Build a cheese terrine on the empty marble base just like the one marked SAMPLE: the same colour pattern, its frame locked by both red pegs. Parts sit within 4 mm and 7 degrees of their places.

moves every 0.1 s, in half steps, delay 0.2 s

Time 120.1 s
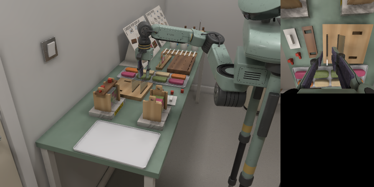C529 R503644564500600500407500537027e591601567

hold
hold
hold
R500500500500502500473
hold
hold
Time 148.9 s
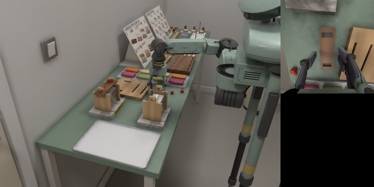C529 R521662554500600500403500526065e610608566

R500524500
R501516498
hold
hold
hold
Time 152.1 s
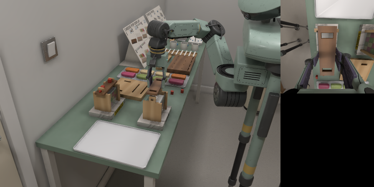C529 R516628504500600500405500532047e584585560

hold
hold
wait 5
R498506499
R499514497502500501500
R501520498
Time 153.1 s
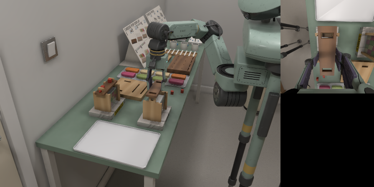C529 R516629503500600500405500532047e584585560

R500520500
hold
R500504500
hold
hold
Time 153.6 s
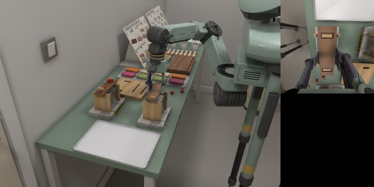C529 R516633503500600501405499532047e584586561

R500514500
R500526500
R500526500
R500516500
hold
R500502500
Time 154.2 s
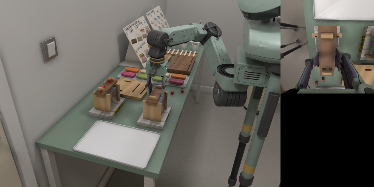C529 R516637503500600501405500532047e583587561

hold
hold
R500502500501500498511
hold
hold
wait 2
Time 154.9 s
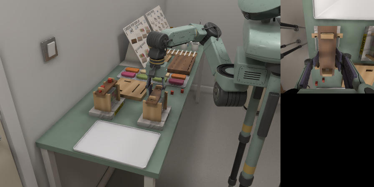C529 R516638503500600501405500533055e583588561

hold
R500484500
R501454503
R511444525500498500500
R527458559500496500500
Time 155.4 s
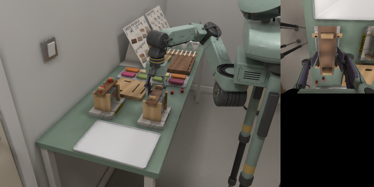C529 R516634503500600501405500532058e583586561

R539480586
R543500595500496500500
R542522592500496500500e588536506
R540544589500496500500e592528496
R538560583501496498500e588520490
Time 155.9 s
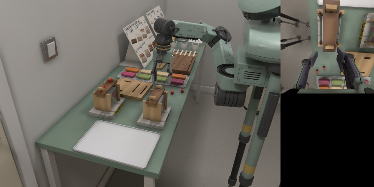C529 R525630524499600500404499529058e602595564

R535568577e579518487
R533570571500498500500e565534490
R534574574500496500500
R534572574
R535568577503496499500
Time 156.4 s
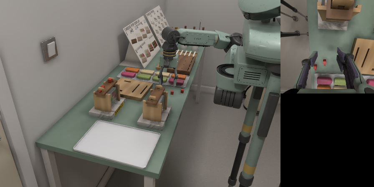C529 R535648545500600499403500526058e622604562

R531552568
R525532553502498501500
R515514531
R506506515
hold
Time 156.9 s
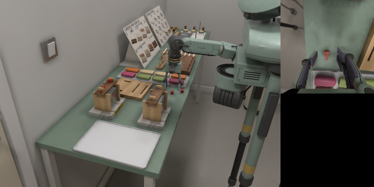C529 R542660560500600500403500524058e632614559

hold
hold
hold
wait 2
R500512500500500500471
R500526500
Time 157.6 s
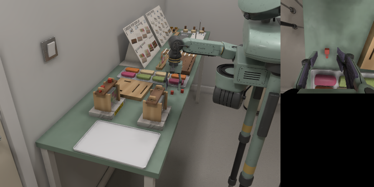C529 R542660561500600500403500524058e632614559

R502532501500502500500
R500530500
R500518500
hold
hold
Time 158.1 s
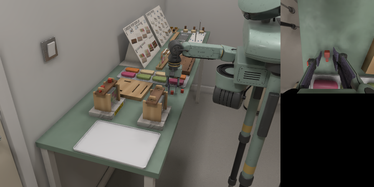C529 R542666561500600500403500525030e632617560

R500500500
R500500500500500500481
hold
hold
hold
hold
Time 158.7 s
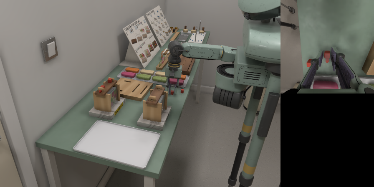C529 R543667561500600500403500525021e632618560

hold
R500498500
R500480500500500500494
R497460496
R491436479e489440496
R482420462500502500500e483410490
